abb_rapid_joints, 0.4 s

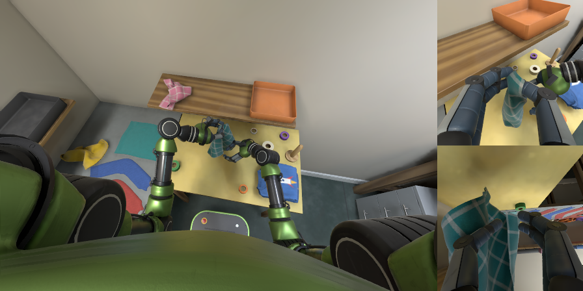R joints -12 -11 105 36 -45 -163, 459 8 175, 1 74 -67, -100 1 0, 26, tips 0 -22 145, 12 21 147, -12 21 147. L joints 0 -8 127 63 -97 42, 497 51 356, 70 -53 -47, -66 -74 -15, 0, tips 0 3 141, 12 -4 144, -12 -5 145. Torso joints 751. Base. Camera 95 8 957, 45 6 -89, 13 -99 0
T_ROB_R: MoveAbsJ [-11.8,-10.7,105.1,36.1,-45.0,-163.4], vmax, fine, tool0;
T_ROB_R: g_MoveTo 26.0;
T_ROB_R: Set_thumb [0.0,-22.0,145.4];
T_ROB_R: Set_index [11.5,21.1,146.9];
T_ROB_R: Set_middle [-11.5,21.1,147.0];
T_ROB_L: MoveAbsJ [0.1,-7.6,127.2,62.6,-97.2,41.8], vmax, fine, tool0;
T_ROB_L: g_MoveTo 0.0;
T_ROB_L: Set_thumb [0.0,2.7,141.2];
T_ROB_L: Set_index [11.5,-4.1,144.3];
T_ROB_L: Set_middle [-11.5,-4.6,145.0];
Set_torso [750.6];
Set_base [0.0,0.0,0.0];

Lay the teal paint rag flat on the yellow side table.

T_ROB_R: MoveAbsJ [-16.5,-10.4,104.3,33.2,-42.3,-159.1], vmax, fine, tool0;
T_ROB_R: Set_thumb [0.0,-21.6,145.8];
T_ROB_R: Set_index [11.5,20.9,147.0];
T_ROB_R: Set_middle [-11.5,21.0,147.0];
T_ROB_L: Set_thumb [0.0,-10.6,133.7];
T_ROB_L: Set_index [11.5,8.1,138.3];
T_ROB_L: Set_middle [-11.5,8.2,138.5];
